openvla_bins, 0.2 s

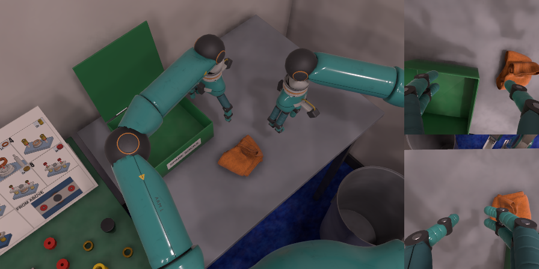R 234 -42 1051, 5 49 87, -75 59 -29, 41, tips 0 -29 145, 12 28 146, -12 28 147. L 26 -86 1079, 4 47 88, 73 59 -34, 110, tips 0 64 146, 12 -63 147, -12 -63 147. Base. Camera 1042, -6 -49 -87

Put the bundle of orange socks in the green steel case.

164 128 120 127 129 131 82 128 128 128 128 128 128 128 128 128 147 152 115 128 131 132 222 128 128 128 128 128 128 128 128 128 128 128 128
